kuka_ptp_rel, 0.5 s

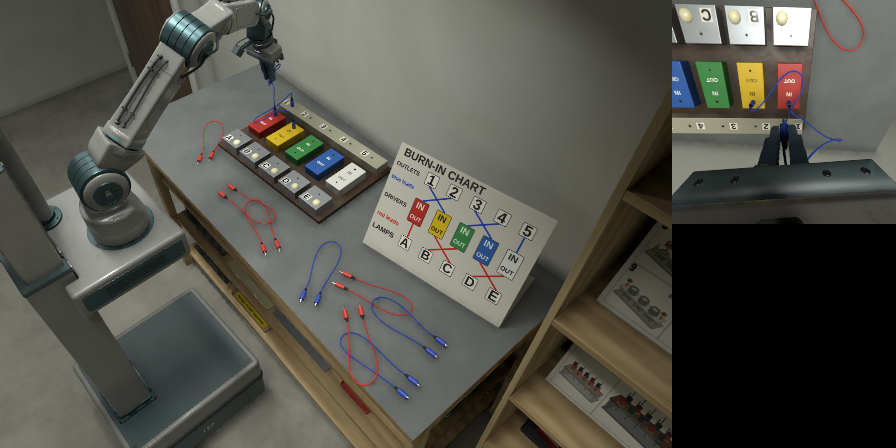R joints 7 45 37 76 -30 62 25, 671 158 213, 11 2 -99, -14 99 1, 11. Torso joints 539. Base. Camera -138 -1042 1164, 44 49 -75, 74 -67 -1

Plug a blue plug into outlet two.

PTP_REL {A1 12.63, A2 6.07, A3 2.93, A4 6.03, A5 -6.58, A6 -28.13, A7 -20.59}
GRIP(0.0)
